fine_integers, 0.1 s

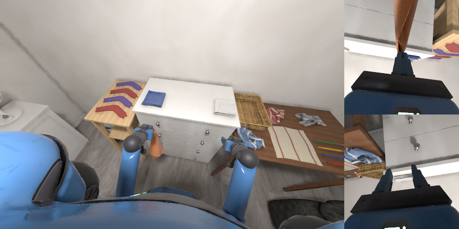R 466 -253 430, 71 0 -71, 0 100 0, 52. L 443 219 457, 77 1 -64, -1 100 0, 3. Base. Head 11 51. Camera 101 10 1058, 61 13 -78, 20 -98 0
46559,-25348,43006,60,23581,25,5169,44288,21901,45746,-157,22657,103,254,0,0,0,2001,8984

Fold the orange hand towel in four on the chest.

46767,-25075,42980,51,23613,-29,5169,44479,22185,45592,-169,22681,54,0,576,-307,10,2006,9004
